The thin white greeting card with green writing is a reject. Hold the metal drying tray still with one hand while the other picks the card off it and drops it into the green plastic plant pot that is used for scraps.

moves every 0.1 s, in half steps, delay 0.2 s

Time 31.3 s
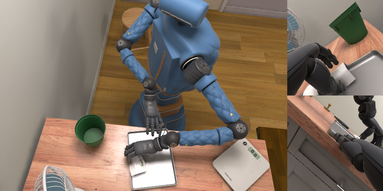C561 R532794372502595467508467406028t558603574i533643595m506652602r478645596e486756476 L505776324461592491589540521048t516485623i526421625m506419625r485422621e622733341

Ri498488512
L497504499
hold
Ri498488512 L497506499
Rr502486513 L499508498500500500500e495494497
Le495494497
L497510499
Ri498488512m500496505r502487513 L497512499
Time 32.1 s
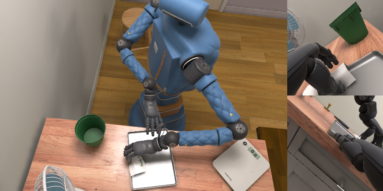C561 R532794372502595468507468406029t558603574i533643596m506654600r478644597e487755476 L505776324462592491590539521048t516485623i526421625m506420625r485423621e621732340

L495512497500500500500e496492495
Rm500495505 L494512496
Rm500493506r502487512 L494514496500500500500t500498500
R501544510 L496514495
Rm500497502 L496514495499498498500
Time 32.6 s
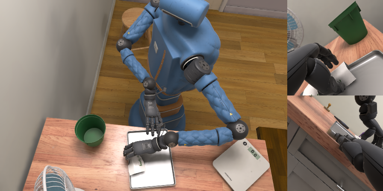C561 R532793372502595468507468406029t558603574i533643596m506654600r478644597e487755476 L504776324462592491590539521047t518484623i526421625m506420625r485423621e620730339

L498514494
Rm500499502r501488512 L498514494
Rm500499502r501489511
Rr501488512 L498512494
Rm500497503r501488512
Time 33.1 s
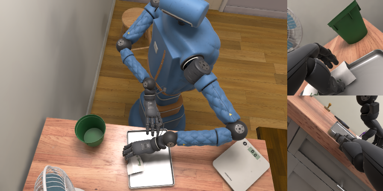C561 R532794372502595468508468406027t558603574i533643596m506651602r478643598e487755476 L504777324464593491590537521046t518483623i526421625m506420625r485423621e619730338

Rm500498503
hold
Ri498488513r501488512
Rm500498502
Rm500498502
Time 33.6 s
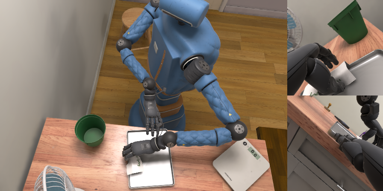C561 R532794372502595468508468406028t558603574i533643596m506653602r478644597e487755476 L503777324464593491590537521045t518482623i526421625m506420625r485423621e619730338

Ri498486514
Ri498485515
Rr501489511
hold
Ri498486513
hold
Ri498487513m500499501
Ri498487513
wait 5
Ri498486514m500499501
hold
Ri498485514
hold
hold
hold
hold
Rm500500501
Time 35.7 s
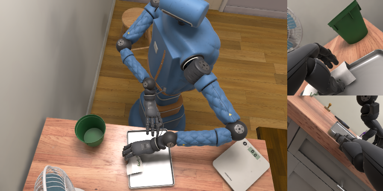C561 R532794372503595468508468405028t558603574i533642596m506652602r478644597e487755476 L503777324464593491590537521045t518482623i526421625m506420625r485423621e619730338

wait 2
Rm500499501
Rm500498502
Rm500497503r501490511
Ri498486513m500496504
Rr501490510
Rr502487512
Ri498488512m500498502r502487512
R500544513m500496503r501490509
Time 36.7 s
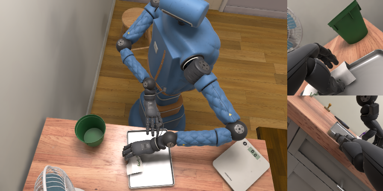C561 R532793372502595468508468406028t558603574i533641598m506654600r478645597e487755476 L503777324464593491590537521045t518482623i526421625m506420625r485423621e619730338

Rm500497502r501492508
Ri498488512m500496503
Ri498488511m500497501
Ri498488512m500496502r501493507
Ri498488512m500498500r501493507
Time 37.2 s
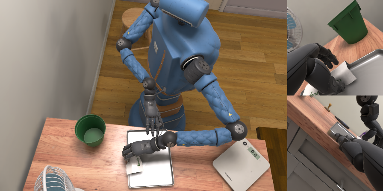C561 R532793372503595468508468406028t558603574i533642597m506654600r478642599e486755476 L503777324464593491590537521045t519482623i526421625m506420625r485423621e619730338

Rm500499499r501493508
Ri498487513m500502497
R501542510m500500501r501492509 L501512496
Rm500501501
Ri498486514 L501512496500500500500
Rr501490511
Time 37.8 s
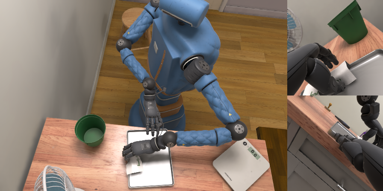C561 R532794372503595469508469405029t558603574i534644595m506653599r478646595e486755476 L503777324464593491590537521045t519482623i526421625m506420625r485423621e619730338

Ri498485515m500499502
R501544510m500499501r501489511
Ri498485515
hold
R499542511i498484515m500499501
Ri498484516m500499502
Ri498483516m500498503
Rm500499502r501490510
hold
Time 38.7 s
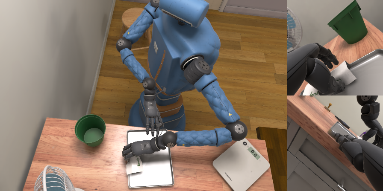C561 R532794372503595469508468405029t558603574i533644595m506653601r478644597e486755476 L503777324464593492590537521045t519482623i526421625m506420625r485423621e619729338

Rr501490510
Ri498484515m500499501r501490511
Rr501491510
hold
Rm500498502
Rm500497503
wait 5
Ri498484515
hold
Rm500499501
hold
hold
hold
Rm500499502r501489511
hold
hold
Rm500499501r501489510
Rm500498502
L498514494t498502501r500499500
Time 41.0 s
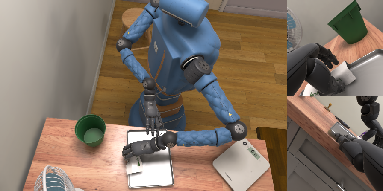C561 R532794372503595468508468405028t558603574i533643596m506654601r478644597e486755476 L503777324464593492590537521045t519482623i526421625m506420625r485423621e619729338

Rr501489510 L495514491498502501500t498504501i500499500r500498500
L494516489498504501500t498505501
L494518489498506501500r500498500
Rr501489510 L494518487500506500500t498505501
L492520488500506500500t497504501
Rr501490510 L487520487499508503500t496504501
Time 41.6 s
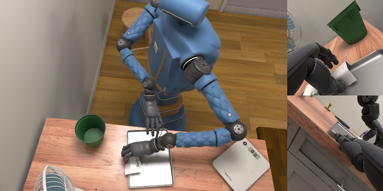C561 R532794372503595469508469405028t558603574i533643596m506653601r478642598e487755476 L502776323464593492591537518047t519484623i527421625m506420625r485421621e617728337

L488522489499508503500
L488522489498506501500t496503501
L488522489498506501500
L486522490497506503500
L489522491497504503500t497500500
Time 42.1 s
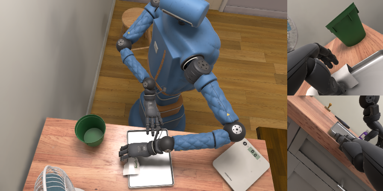C561 R532794372503595469508469405028t558603574i533643596m506653601r478643598e487755476 L499776322464593496592536512051t518487623i527420625m506420625r484420621e613725335

L496522493499504503500t496497500
Rr501490511 L498522494t496495500
R501544510 Lt495494500
Rr501491510 L499520496t496494500
Ri498485515r501491510 Lt496494500
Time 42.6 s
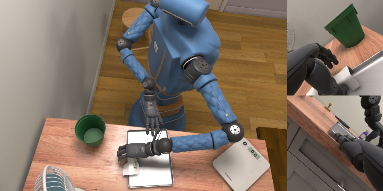C561 R532794372503595469508469405028t558603574i533643596m506653601r478643598e486755476 L498776322464593497593536509054t518491624i527420625m506420625r484420621e611724334

Rr501491510 Lt498494500
Lt498494501
Ri498485515r502489512 L499518496499502503500t500498500r500503500
Ri498485515 L504518499t501493500i500504500m500502500r501506500
Rr502488512 L506516498499502503500t502485498i499509499m500505499
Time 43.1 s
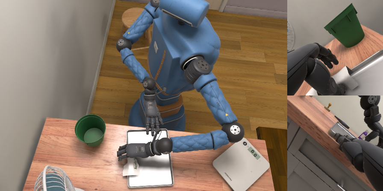C561 R532794372503595468507468405029t558603574i533644595m506653602r478646595e487755476 L498776322464593497593536508052t515488623i527420625m506420625r484420621e612724334

Rr502488513 L507514502t502474495i499515497m500508498
Rr502488512 L507512502t502475495i499513497
Rr501490510 L505508503t502475493i499511497m500506498
Rr502488511 L505502503t502486496m500503500
Rr501491508 L508500504500500500500t501489497i499509498m500502500
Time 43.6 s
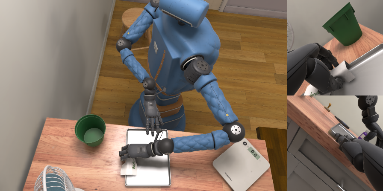C561 R532794372503595468508468406029t558603574i533644595m506652602r478644597e486755476 L500778322464593497593536507023t517470621i525433623m506427623r485426621e613725335

Rr501493507 L508500504501500497500t502484494i499517495m500509499r500501500
Rm500499500 L505500503t502483494i498520494m500512498r501507500
Ri498484515m499500500 L505502503499500498500t502483494i498520494m500512498r501511500
Rr501494506 L507502502499500496500i498518494m500509498r501511500
Ri498483516m500499501r501494506 L509502501t502486495i498519493m500509498r501508500
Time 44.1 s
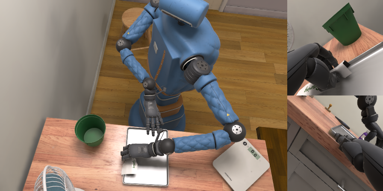C561 R532794372503595468508468406029t558603574i534644595m506652602r478642599e486755476 L501778323464593497593536507004t518456617i525438622m506435622r485428621e614725335

Ri498482516m500499501 L506504500501500496500t502484493i498520492m500509497r500506498
Rr501495505 Lt502483492i498520492m500509497r500506498
L503504501501500496500t502481491i498520492
R492544509i498483516 L503504501r500503499
Ri498482516 Li498520492m500508498
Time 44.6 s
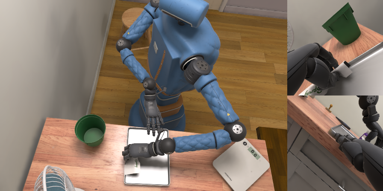C561 R533794372503595468509468406028t558603574i533642597m506653601r478642599e487755476 L502778323466594497594534507001t518457619i525441623m506440622r486438621e615725335

Ri498482516r501496505 Li498520492m500508498r500503499
Ri498482517r501496505 Lt502481492
Rr501496504
Rr501496504 L503504501i498520491m500508497
Lt503480491m500509497
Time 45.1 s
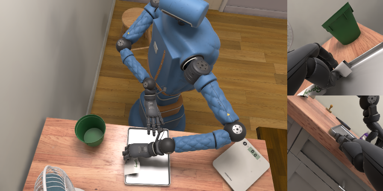C561 R533794372504595468509468406028t558603574i533643596m506653601r478644598e487755476 L502778323467594497594533507000t518456619i524443623m506442623r486438621e615725335

L503498501
Rm500499502 L504482501
Ri497481518 L505460503t503479490i498521490m500509496
Ri497480518r501497504 L505436503
Rm500499501 L499420504504500501500
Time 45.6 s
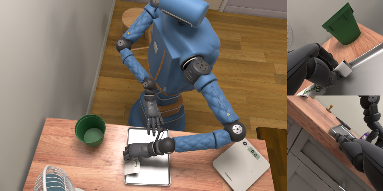C561 R533794372504595468509468406029t558603574i533644595m506653601r478643598e486755476 L502776323467594497594533507000t518456620i524444623m506443623r486438621e615725335

Rm500500501 L490408508511498503500
Rr501497504 L477408512518496504500
Rr501497503 L463420517527494506500
Rm500497503r501496504 L456430519532492506500
Rm500498502r501495505 L454436520534490508500
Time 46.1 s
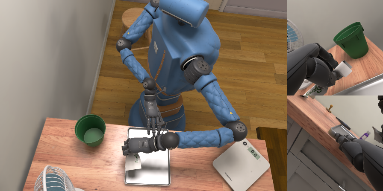C561 R533794372504595468509468406029t558603574i533642597m506655599r478644597e486755476 L500755324466594504593534511000t518456620i524444623m506443623r486439621e615723335

Rm500497503r501497503 L454436520535492509500
Rr501498502 L456436519533492510500m500510495
Rm500496504r501499502 L456436519532490508500
Rm500497502r500499501 L454436520534490508500
Rm500496503 L455442522534492508500
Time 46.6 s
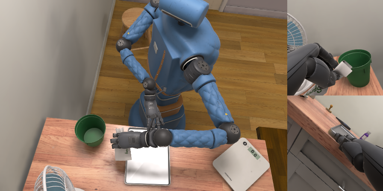C561 R533794372504595468509468406029t558603574i533642597m506655600r478643599e486755476 L487737330458585530589534530000t518456620i524444623m506443623r486439620e604719331

Ri498483516m500497502 L456450521532492508500
Rm500496503 L456462521532492508500
Ri498483516m500497502r500500501 L456478521535492509500
Ri498483516m500496503 L456490521534490508500
Ri498484516m500498500r501500500 L458496520532490508500e472490499
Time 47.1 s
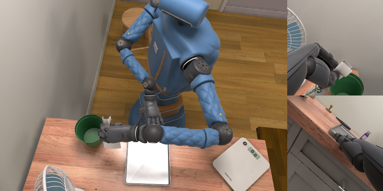C561 R533794372504595468509468406029t558603574i533643596m506654600r478643598e487755476 L474722336449569552584527547000t518456620i524444623m506443623r486439620e594715328

Rm500497501r501497503 L456498521532492508500e472492499
Ri498484516m500499498r501495505 L457498523533492510500e470492499
Ri497482517m500499499r501494506 L457500523534490508500
Ri497481518m500499502r501497502 L459496522534490508500
Rm500499503r501494506 L461498522532492506500
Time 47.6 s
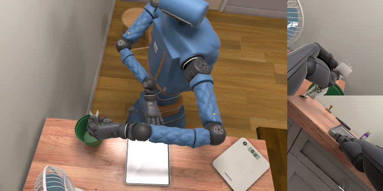C561 R533794372504595468510468406028t558603574i534644595m506652601r478645596e487755476 L461720343440545566578516560000t518456620i524444623m506443623r486439620e586713327

R491544511i498483515r501497501 L464498518528492508500i498521490m500510495r500501500
Rm500500501r501494505 L471498514521494506500t502480490
Rr501498500 L480496511516496503500
Ri497481516m500500501r501498501 L488496508511496503500
Rr501498501 L496498506
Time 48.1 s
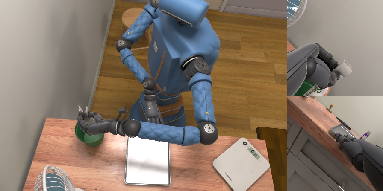C561 R533794372504595469510468406028t558603574i533643596m506653601r478643598e486755476 L450719348433522571573503569000t517456620i524445624m506443623r486439621e577711327

R492540509i497481517
Ri497481517m500499501r501498501
Rm500499501r501499502
Rr500500501 Lt503480491m500511494
Rm500497503r501499503
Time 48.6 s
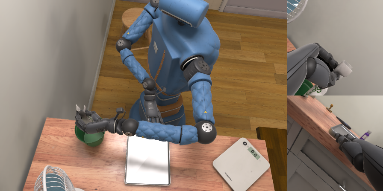C561 R533794372504595469509469405029t558603574i533642596m506655599r478643596e487755476 L448719349432518571572500570000t517456620i524445624m506443623r486439621e575709328

Rm500497504r501498503
Rm500496504r501496504 L501500502
Ri497481518m500496504r501497503
hold
Rm500496505r501499502
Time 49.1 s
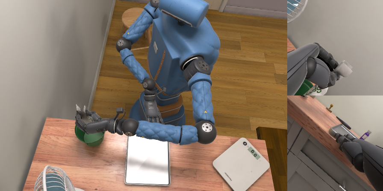C561 R533794372504595469509469405029t558603574i533642596m506654600r478644597e487755476 L448719349431518571572500570000t517457621i524445624m506444623r486439621e575710328

Ri497481518
Rm500496505r501498503 L503500501
Ri497480519 L503508501
L503518501
Ri497479519 L501530502
Rm500496505r501498503 L501540502
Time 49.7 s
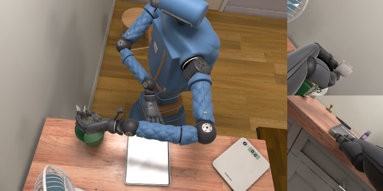C561 R533794372504595469509468406029t558603574i534644595m506654601r478644597e487755476 L448720348431518570572500570000t517457621i524445624m506444623r486439621e576710328

Ri497478520 L502550499
Rm500496505r501499502 L504556499
L504552499
Rm500495505 L503544501
Ri497480518r501499501 L501534504
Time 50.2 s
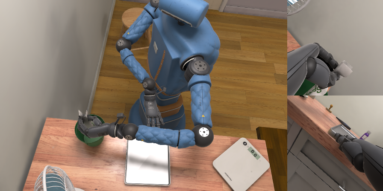C561 R533794372504595468509468406028t558603574i533643596m506653602r478644597e487755476 L449732348432518571572500570000t517457621i524445624m506444623r486439621e576720327

Rr501500501 L503524501t503482492i499518491m500510495r499501500
Rm500496503 L503512501t501492497i499508497m500504498
Lt500501500i500499500m500499500r500499500
Rm500497503r501497504 Li500499500
Ri497480517r501497503 Lt500500499i500499500m500499500r500498500
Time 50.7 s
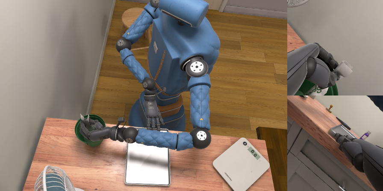C561 R533794372504595468509468406028t558603574i533643596m506652602r478646595e487755476 L449741348431518570572500570000t517458621i524445624m506444623r486439621e576727328

Li500501499
Lt500498499i500501499m500500499r500498500
Rm500497504r501497503 Lt500499499i500500499m500499499r500497500
Rm500497503r501498502 Lt500498499i500500499
R491542511m500498502r501497503 Lm500500498
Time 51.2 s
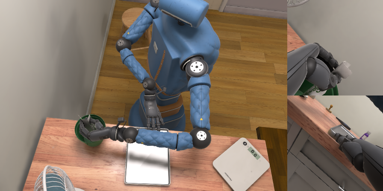C561 R533794372504595468510468406026t558603574i533641599m506652602r478645596e487755476 L449741348431518570572500570007t517464622i525440624m506439624r486437621e576727328

Rr501498502 Lt500497498i500500498m500500498r500498500
Ri498484514r501497503 Lt500502500i500497499m500497499r500497500
Rr501498501 Lt500505501i500496500m500496501r500497500
Rr501497502 Lt500509502i501493501m500493501r500495500
Ri498485514r501498500 Lt500507501i501494501m500494501r500495500
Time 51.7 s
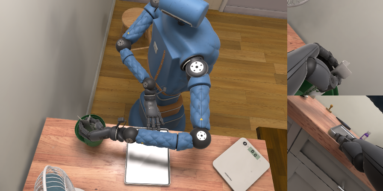C561 R533794372504595469510468406026t558603574i533640599m506651603r478645597e486754476 L449741348431518570572500570015t517467622i525436623m506435623r486433621e576727328

Ri498485513r501497501 L501498502t500508500i501493500m500493500r499493499
R493542511i498486513r501499498
Rm500498503r501499499
Rr501500499 Lt500494500r500504500
R492540509r500499502 Lt501483498i499507499m500504499r501507501
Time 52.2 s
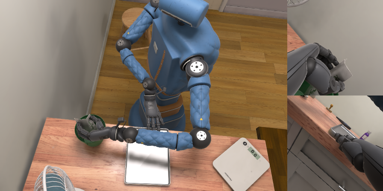C561 R533794372504595469509469405028t558603574i533643596m506653601r478643597e486755476 L449741348431518570572500570043t517484624i526424625m506423625r485424621e576727328

R492542509r500500501 Lt502472495i499514498m500508499
Ri498483516m500497503 Lt503464489i498520496m500512497r500504499
Rr500500502 Lt502478493i499515497m500508498r500505499
Ri497482517m500497504r500499502 Lt500501500i500501500m500499500r500501500
Rm500496505r500498503 Lt499523506i501487502m500491502r500496501
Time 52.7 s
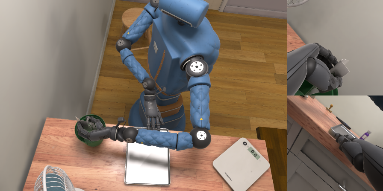C561 R533794372504595469509468406029t558603574i533644595m506654600r478644596e487755476 L449741348431518570572500570018t517465621i526431624m506429623r485430621e576727328

Rr500499502 Lt498524506m500492502r499494501
Ri497482518 Lt499518503i501492501m500496501r499494500
Ri497481518
Ri497481518
Ri497480519m500496504
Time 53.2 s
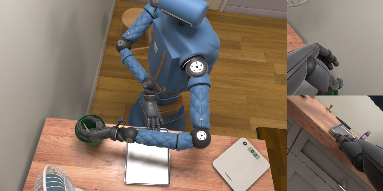C561 R533794372504595469509468406029t558603574i533644595m506654600r478645596e487755476 L449741348431518570572500570035t517477623i526426624m506425624r485426621e576727328

Lt500502500i500499500m500499500r500499500
Ri497481518r500498503 Lt500504500i500497500m500497500r500498500
Ri497481518m500496504 Lr500498500
hold
Rr501496505 Lt500502500i500498500m500499500r500498500
Rr501495505 Lt500503500i500497500m500497500r500497500
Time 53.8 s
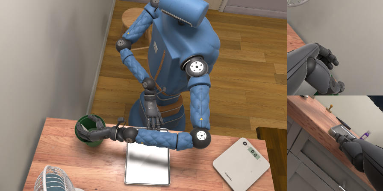C561 R533794372504595468509468406029t558603574i533644595m506653601r478646595e487755476 L449741348431518570572500570044t517484623i526423624m506422624r485423621e576727328

Ri497480518m500496505
Ri497480518 Lr500498500
Ri497480518r500498502 Lt500502500i500498500r500498500
Ri497480518 Lt500503500i500497500m500497500r500497500
Rm500496504
Lr500498500
hold
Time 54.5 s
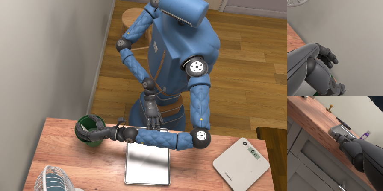C561 R533794372505595468509468406028t558603574i533643596m506653602r478644597e487755476 L449741348431518570572500570053t517488623i527418624m506418624r484418621e576727328

Lt500504500i500496500m500497500r500497500
Lr500497500
hold
hold
Rr500499501
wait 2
R491542510521500506500i497479518r500499502
R488540508521496506500
R485540507521492506500
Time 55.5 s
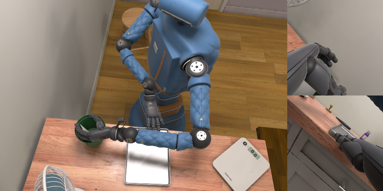C561 R533794372505595468509468406028t558603574i533643596m506653601r478644597e487755476 L449741348431518570572500570062t516493623i527414624m506414624r484414621e576727328

R484540503521486506500r500499501
R482540502521482506500i497481516r500498502
R480540498521480506500
R480540498521480506500m500497504r500499500
R483540499521482506500
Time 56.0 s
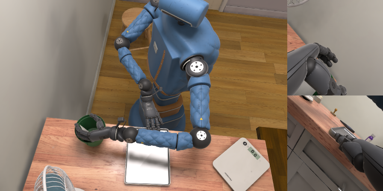C561 R531794371509595469520468407027t558603574i533641598m506652602r478644598e484750476 L449741348431518570572500570062t516493623i527414624m506414624r484414621e576727328

R485538501522484508500
R489538504520488508500i497482515r500500501
R492538507m500497504r500500501
R492538509i497483515m500497503
Rm500498502
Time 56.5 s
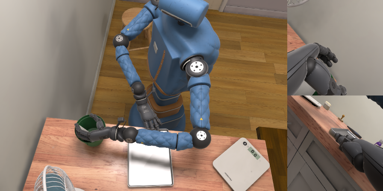C561 R528794368514595472534468411027t558603574i533641598m506653601r478644597e483743473 L449741348431518570572500570062t516493623i527414624m506414624r484414621e576727328

Rm500496504
Ri498484514m500496505
Rm500497503e513466475
Ri498485514m500496504r500499501
Ri498485514m500497503
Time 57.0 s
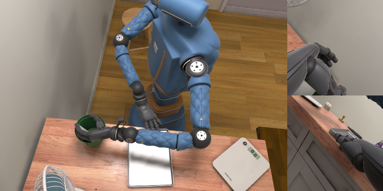C561 R528794368515595472535468412027t558603574i533641598m506653602r478644597e483741472 L449741348431518570572500570062t516493623i527414624m506414624r484414621e576727328

Rm500496504
Ri498486513m500497502r500499501 Le498506501
Ri498486513m500496503 Le499510503
Rm500497502 Le499512503
Ri498487513m500496503 Le499516503
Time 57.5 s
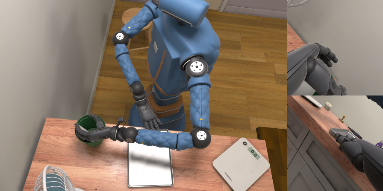C561 R528794368515595472535468412028t558603574i533641598m506653602r478644597e483737471 L449741348431518570572500570062t516493623i527414624m506414624r484414621e576727328

Ri498487512m500498500 Le499520503
Rm500497501 Le499526504
Ri498487513m500499498e516500486 L501498502e500540506
Ri498486514m500498500 Le499550509
R496536512i498486514m500497501r500497503 L503498501e501542508
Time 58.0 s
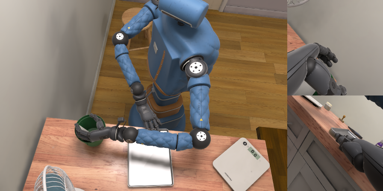C561 R528794368515595472535469412029t558603574i533643596m506654600r478645596e483737471 L449741348431518570572500570062t516493623i527414624m506414624r484414621e576729328

R501536508 L503484501e499520504
R504536507518500509500m500498503r501496504e518510485 L501472504e496504501
R513536506i498484516m500498504e522516484 L501458502
R521536506e526520483 L504448499
R527536504i497484516m500497504e530524482 L511436496
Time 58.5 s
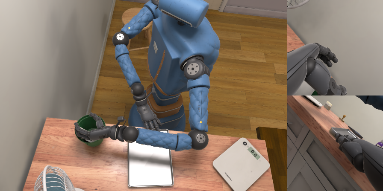C561 R528795368515595473535469412029t558603574i533644595m506653597r478645595e483738470 L449738348431518570572500570062t516493623i527414624m506414624r484414621e576736329

R525538504m500497504r501496505e531530485 L519432494
R517538507m500497505e530530488 L530432488
R509536508e525522487 L538436481
R505526509r501496505 L542444480
R501506510m500496505r501496505 L540450480
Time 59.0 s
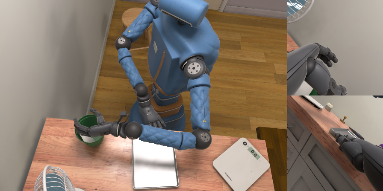C561 R534794366515595473535469412029t558603574i533644596m506654599r478645596e487745470 L452721346431518570571500570062t516493623i527414624m506414624r484414621e579730328

R498474513i498485514m500496505 L533456485
R492446520i498485513m500496504 L526464489
R480430534i498489508m500501500r500501499 L520472496
R473428545i500503497m500503497r500503497 L513480500
R470438548i501512490
